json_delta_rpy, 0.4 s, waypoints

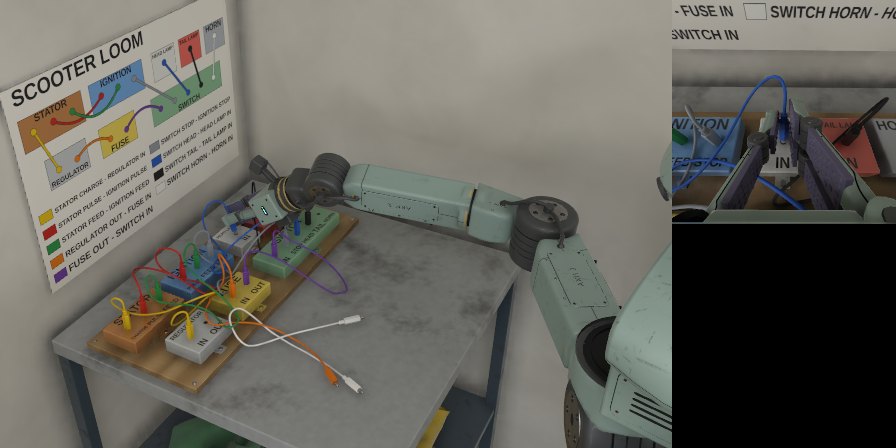R 1013 -129 78, 82 15 -55, 19 -98 0, 10. Base. Camera 67 708 892, 53 -64 -56, -77 -64 -1

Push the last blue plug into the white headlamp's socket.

{"arm": {"position": {"x": -7.6, "y": -1.3, "z": -7.1}, "rotation": {"roll": -0.1, "pitch": 1.4, "yaw": 0.0}, "grip": 0.00}, "base": {"forward": -0.2, "left": 0.0, "turn_left": 0.0}}
